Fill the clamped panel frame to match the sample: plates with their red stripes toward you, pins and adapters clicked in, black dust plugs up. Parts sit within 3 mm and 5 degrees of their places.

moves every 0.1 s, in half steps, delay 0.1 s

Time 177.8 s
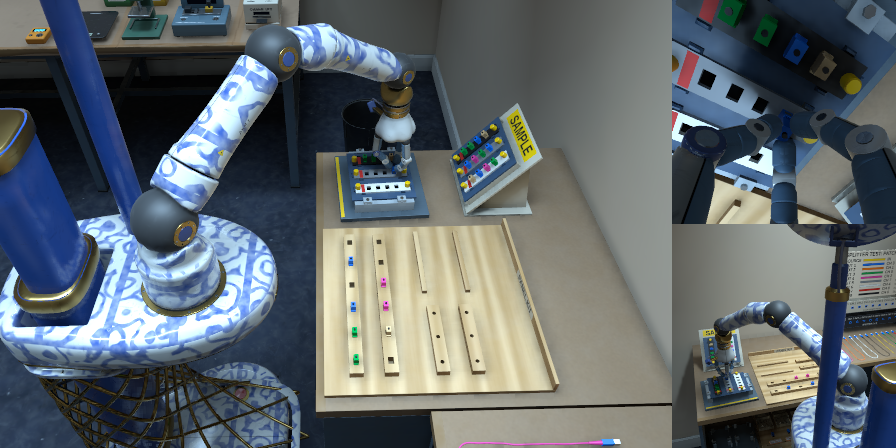C545 R532721521503600501600497505009t500490647i512507647m488507647e471623477

R500510500i481490488m519490488
R500510500
R500510500
R500512500
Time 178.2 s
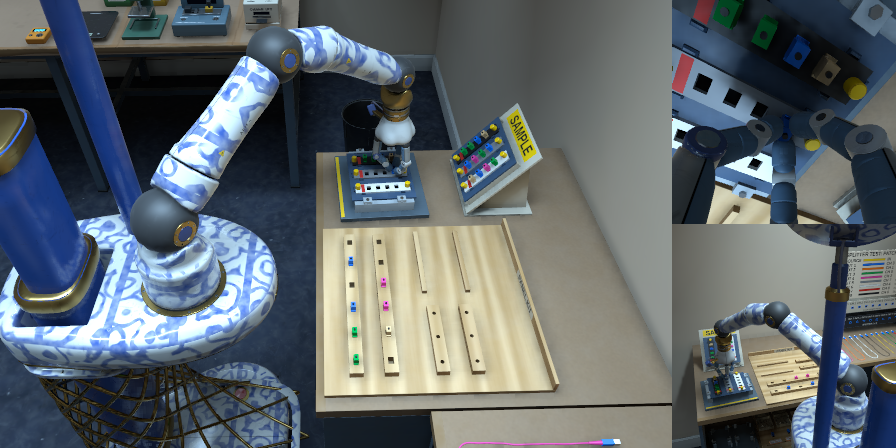C545 R532723521503600501600497505008t500491646i512506646m489506646e471624478

R498514499i481491489
R500516500
R500516500
hold
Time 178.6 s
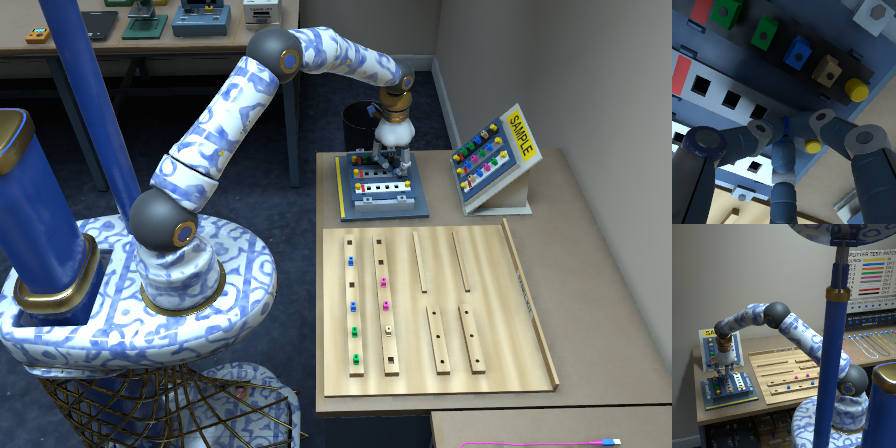C545 R532724521503600501600497505007t500492646i512506646m489506646e471624478

hold
R500502500t500510495i482492490m518492490
R500492500
R500492500t500509495i483493490m517493490
Ri484494491m516493491
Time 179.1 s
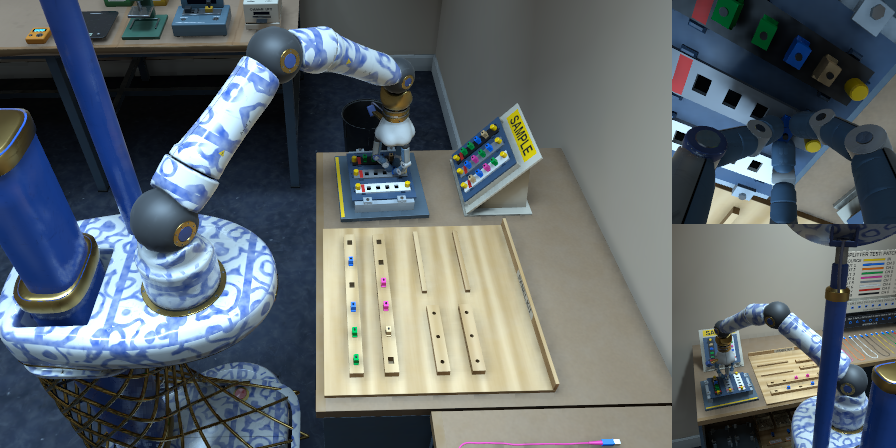C545 R532723521503600500600497505008t500491646i512507646m489506647e471624478

Rt500508496i485494492m516494492
Rm515494492
Rt500506497i489496494m511496494
R500496500t500502499i496498498m504498498
R500498500t500499500i501500500m499500500
Ri501501500
R498494499t500499500i501501500m499501500
R499480497t500498499i502501499m499501499
